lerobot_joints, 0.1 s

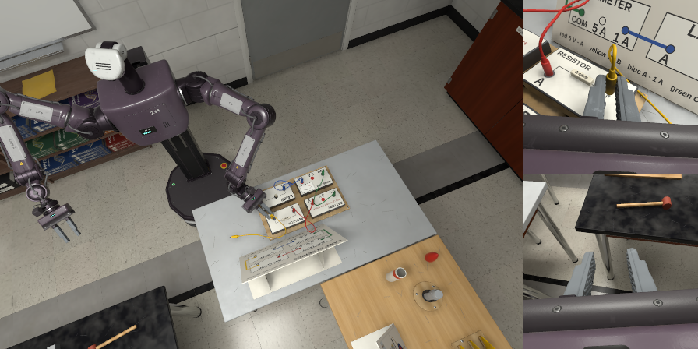R joints 15 138 -65 128 25 11 -78, 419 -451 287, 79 19 -57, 24 -97 0, 36. L joints 92 40 -138 102 -37 -73 -7, 572 319 101, 79 45 -40, 50 -87 1, 11. Torso joints 720. Base. Camera 1001 237 1437, -43 8 -90, 35 93 -8
{"right_j1.pos": 14.6, "right_j2.pos": 138.1, "right_j3.pos": -65.3, "right_j4.pos": 128.0, "right_j5.pos": 25.2, "right_j6.pos": 10.6, "right_j7.pos": -78.2, "right_grip.pos": 33, "left_j1.pos": 92.5, "left_j2.pos": 40.4, "left_j3.pos": -138.0, "left_j4.pos": 102.5, "left_j5.pos": -37.0, "left_j6.pos": -73.3, "left_j7.pos": -7.2, "left_grip.pos": 10, "t1.pos": 719.9, "forward.pos": 0.0, "left.pos": 0.0, "turn_left.pos": 0.0}

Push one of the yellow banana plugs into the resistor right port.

{"right_j1.pos": 14.6, "right_j2.pos": 138.1, "right_j3.pos": -65.3, "right_j4.pos": 128.0, "right_j5.pos": 25.2, "right_j6.pos": 10.6, "right_j7.pos": -78.2, "right_grip.pos": 33, "left_j1.pos": 93.7, "left_j2.pos": 40.5, "left_j3.pos": -140.1, "left_j4.pos": 103.0, "left_j5.pos": -35.8, "left_j6.pos": -72.9, "left_j7.pos": -6.9, "left_grip.pos": 0, "t1.pos": 719.9, "forward.pos": 0.0, "left.pos": 0.0, "turn_left.pos": 0.0}
